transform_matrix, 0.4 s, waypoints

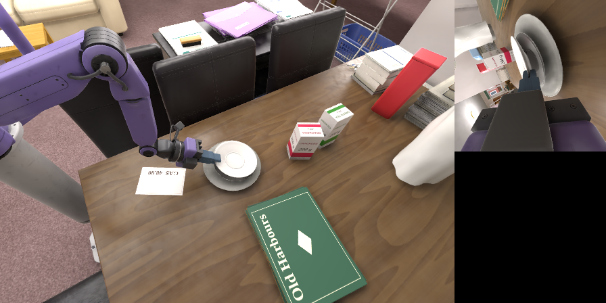R 495 291 816, 72 48 -50, -42 -28 -87, 3. Camera 666 -42 1410, -21 52 -83, 91 42 3
matrix: 0.558 -0.415 0.718 0.495 -0.830 -0.280 0.483 0.291 0.000 -0.866 -0.501 0.816; gripper: 0.003

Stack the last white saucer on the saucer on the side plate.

matrix: 0.558 -0.416 0.718 0.495 -0.830 -0.281 0.482 0.291 0.001 -0.865 -0.502 0.808; gripper: 0.013
